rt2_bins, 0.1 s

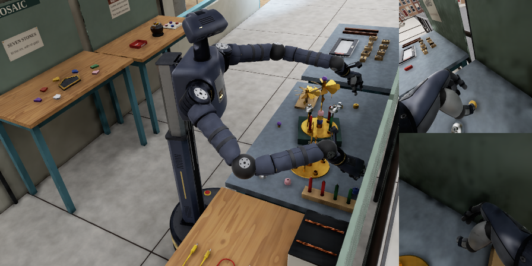R 697 -205 75, 3 41 -91, 100 -7 0, 38, tips 15 21 124, 23 74 126, 6 73 126, -10 40 66, -21 39 60. L 758 406 107, 32 -19 -93, -51 -86 0, 25, tips 15 -19 125, 15 -74 126, 6 -44 74, -10 -40 66, -21 -39 60. Base. Camera 503 -1385 1103, -28 76 -58, 96 27 -11

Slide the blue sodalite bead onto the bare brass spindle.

0 129 124 129 127 128 103 154 128 128 128 128 128 128 128 128 128 128 128 128 128 128 128 128 128 128 128 128 128 190 128 128 128 128 128 128 128 128 128 128 128 128 128 128 128 128 128 128
